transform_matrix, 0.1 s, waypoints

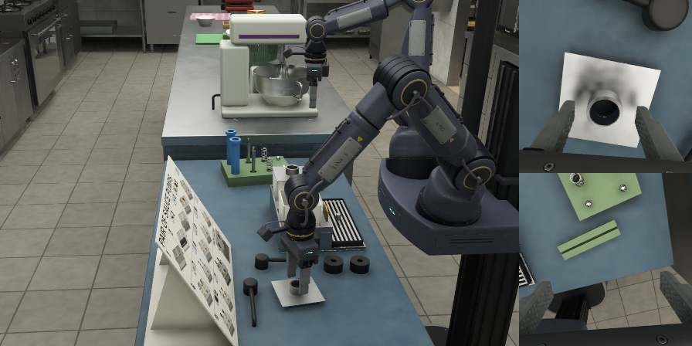R 341 -349 271, 0 0 -100, -17 -99 0, 110. L 476 325 40, 0 0 -100, 26 -97 0, 62. Base. Camera 668 1473 820, -8 -91 -40, -100 8 1
right matrix: 0.985 -0.172 0.001 0.341 -0.172 -0.985 -0.002 -0.349 0.001 0.001 -1.000 0.271; gripper: 0.110
left matrix: 0.966 0.259 -0.001 0.476 0.259 -0.966 -0.001 0.325 -0.001 0.000 -1.000 0.040; gripper: 0.062
base: 0.000 0.000 0.000

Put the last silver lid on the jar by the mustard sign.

right matrix: 0.985 -0.172 0.002 0.340 -0.172 -0.985 -0.004 -0.348 0.002 0.004 -1.000 0.271
left matrix: 0.966 0.259 0.000 0.476 0.259 -0.966 0.000 0.325 0.000 0.000 -1.000 0.025
